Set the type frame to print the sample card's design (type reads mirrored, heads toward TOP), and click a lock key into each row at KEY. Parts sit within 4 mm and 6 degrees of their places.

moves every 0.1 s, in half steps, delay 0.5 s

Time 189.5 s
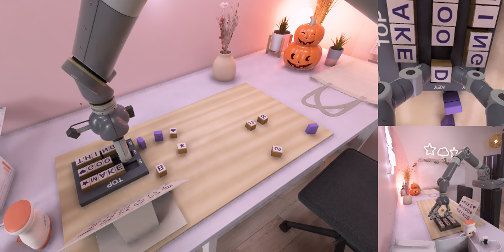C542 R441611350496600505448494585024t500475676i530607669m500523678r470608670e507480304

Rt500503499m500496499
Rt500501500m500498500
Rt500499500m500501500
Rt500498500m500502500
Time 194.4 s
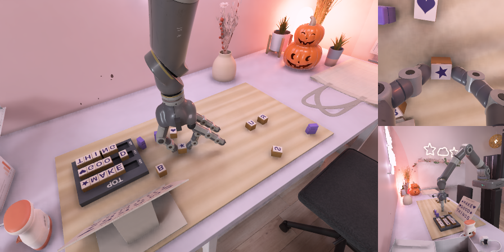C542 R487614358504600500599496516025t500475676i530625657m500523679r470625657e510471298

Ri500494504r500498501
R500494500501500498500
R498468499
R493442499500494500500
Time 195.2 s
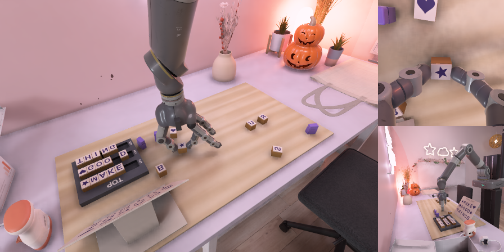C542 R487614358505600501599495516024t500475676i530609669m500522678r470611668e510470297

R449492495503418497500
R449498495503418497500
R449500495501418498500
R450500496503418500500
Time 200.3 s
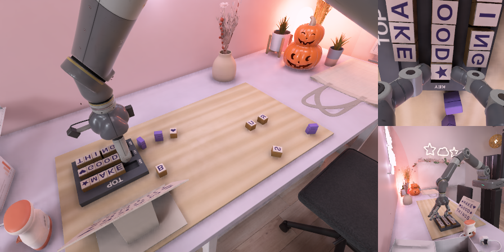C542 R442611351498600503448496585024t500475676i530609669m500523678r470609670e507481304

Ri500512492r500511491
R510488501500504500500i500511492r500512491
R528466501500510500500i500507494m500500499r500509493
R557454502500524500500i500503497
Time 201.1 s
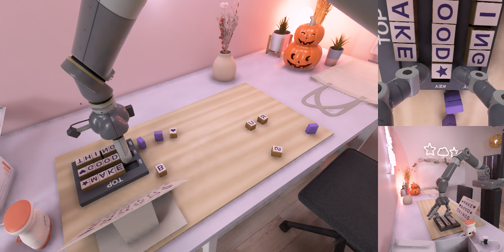C542 R442611350498600503449496586033t500471676i530621661m500527679r470619662e507480304

R612500500498568499500r500504496
R612500500498572499500
R612500502500574500500i500502498
R612500502500574500500
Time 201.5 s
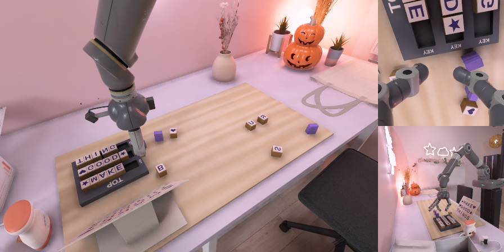C542 R460603351499600505475495597033t500471676i530623659m500527678r470622659e516467300

R611500501498574499500r500504496
R611500501500574497500
R612500500500574497500r500503497
R612500500498574499500
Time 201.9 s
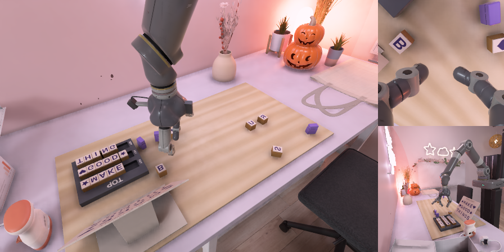C542 R485603351501600504527496596033t500471676i530623659m500527678r470622659e523459297

R612500502500572500500e535490509
R612500502501568498500
R613500501500564497500
R611502501498558499500r500503497
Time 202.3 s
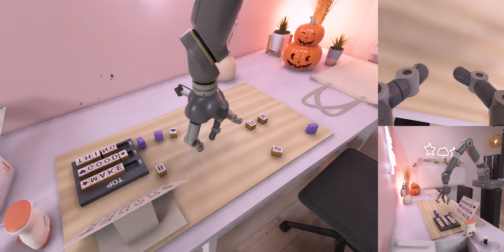C542 R510603352503600503575496566033t500471676i530623659m500527678r470622659e529454296

R608506501500550500500
R592510501500540500500
R565516498498524499500r500503497
R537516500500512497500
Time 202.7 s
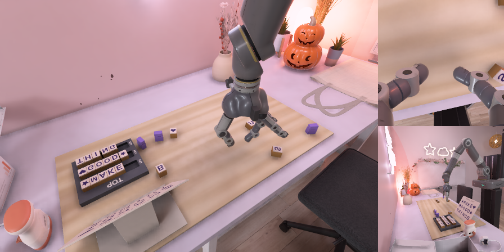C542 R531603353504600501597496522033t500471676i530623659m500527678r470621660e536452297

R514508502
Rr500503497
R500500500
R500500500500500500500r500503497
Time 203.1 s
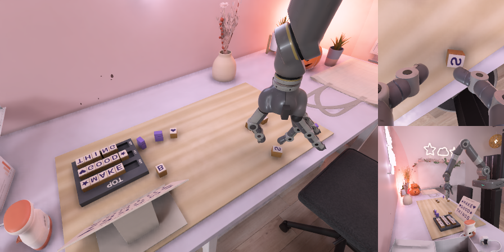C542 R557604353503600499597496477033t500471676i530623659m500527678r470620661e543452302

R500500500r500507494
R500506500
R502520501r500508493
R500530503r500503497
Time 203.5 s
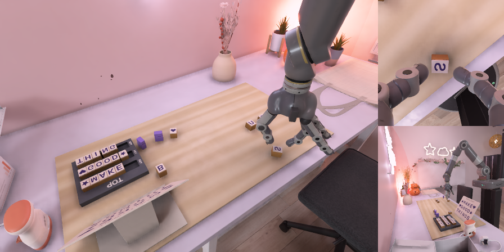C542 R562606353504600499596495472033t500471676i530623659m500527678r470619662e545453304

R502532501
R500524500
R498516499
R500508500
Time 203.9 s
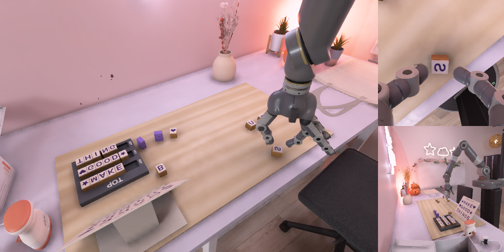C542 R562608353504600499596495472033t500471676i530623659m500527678r470623658e545454304

hold
hold
Rt500506499i500502498m500497500
Rm500496500
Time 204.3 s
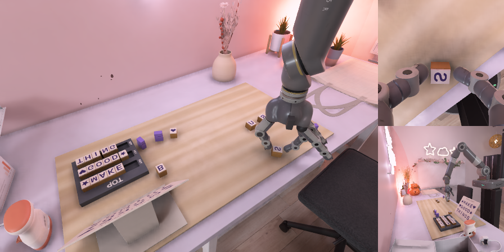C542 R562614354504600498596495472033t500471676i530623659m500527678r470625657e545458309

Rt500506499m500496500
Rt500505500m500496500
Rt500502499i500502498m500497499r500499501
Rt500502499i500499501m500495498r500493506
Rt500504499i500497503m500493498
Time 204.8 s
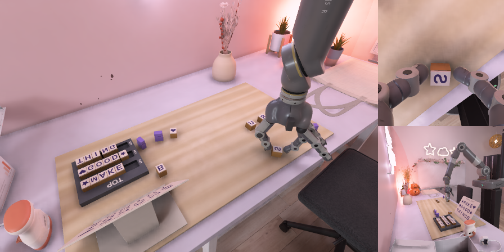C542 R562614354504600499596495472031t500472676i530622659m500526678r470625657e545458310

Ri500496503m500494499r500492506
Ri500496503r500492506
Ri500496503r500492506
Ri500495503r500493505
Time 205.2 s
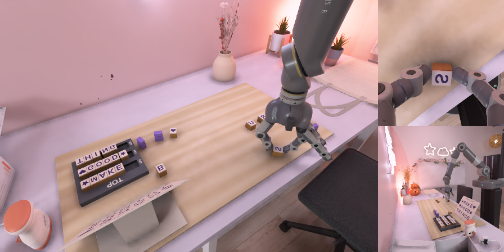C542 R562614354504600499596495472025t500476676i530622660m500524678r470625657e545458310

R500496500
R498468499i500496503m500494498
R492440501500494500500i500495503r500498501
R463436502500466500500
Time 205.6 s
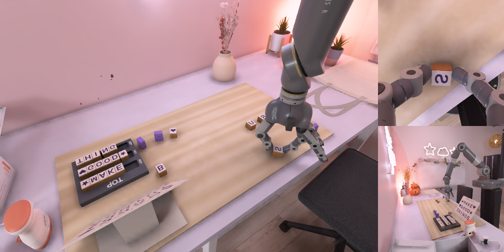C542 R562614354504600499596495472024t500476676i530617664m500524678r470615664e545458310

R434450506500438500500
R421470508498422499500
R422484507500416497500
R428494506500416497500e500496494
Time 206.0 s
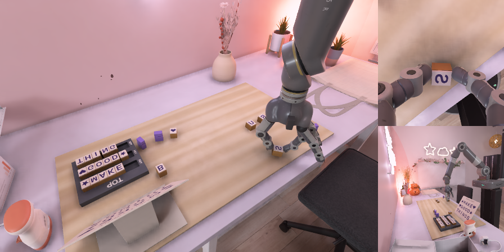C542 R562611354504600499596496472024t500476676i530612667m500524678r470609669e545456308

R431498506500416500500e504498501
R434500506500416500500e503500503
R435500504500416500500
R439500506500418500500
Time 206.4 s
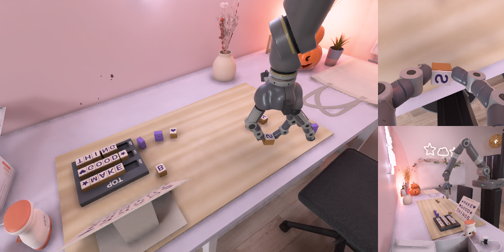C542 R550600354505600501599495512024t500476676i530607670m500523678r470607670e543450298

R441500507502418501500
R442500505502418501500
R444498504502416501500
R445498505502416501500
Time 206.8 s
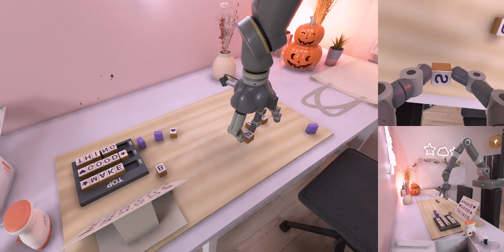C542 R535600356505600504571494570024t500476676i530607670m500523678r470607670e542449297

R447500506502418501500
R447500506502418501500
R448500505502416501500
R447500506502416501500
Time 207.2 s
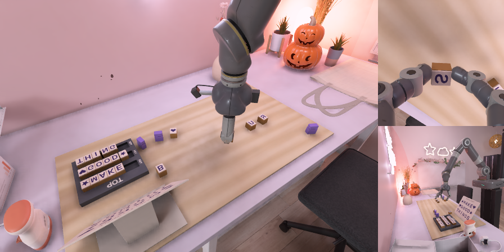C542 R523600357502600506523493597024t500476676i530607670m500523678r470607670e543450299

R448502505500416503500
R447500506500416503500
R447500506500418503500
R445500505502418501500
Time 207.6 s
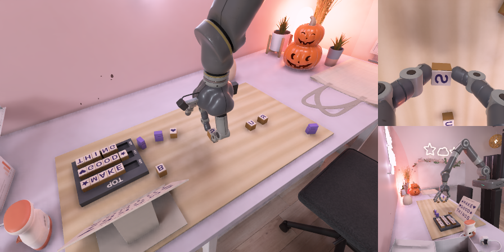C542 R509600358497600507453492588024t500476676i530607670m500523678r470607670e546452303

R445500508502416501500
R444500507499416502500
R444500507499418502500
R442500508500416503500
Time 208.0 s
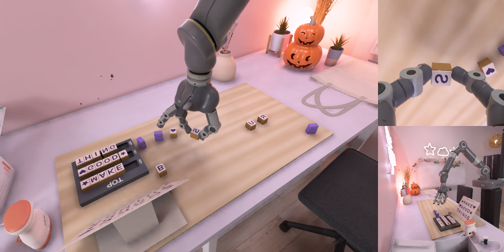C542 R497600359492600504409491541024t500476676i530607670m500523678r470607670e549457310

R441500507500416503500
R439500505499416502500
R437500506499416502500
R434502509499418502500
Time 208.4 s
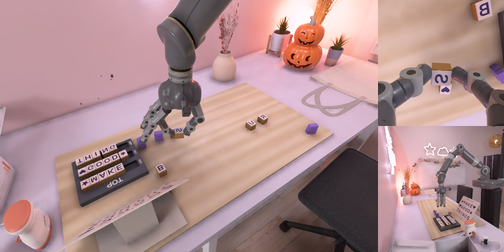C542 R485599360491600498403490478024t500476676i530607670m500523678r470607670e550464318

R432502507499416502500
R428502506500416500500
R424504508500418500500
R420510507500420500500
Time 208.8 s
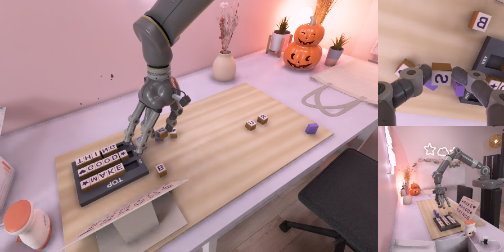C542 R472599361493599491436489424024t500476676i530607670m500523678r470607670e546475324

R422514507500426500500
R445518502502450501500
R469520499502474501500e476550503
R486516504502488501500e506556521
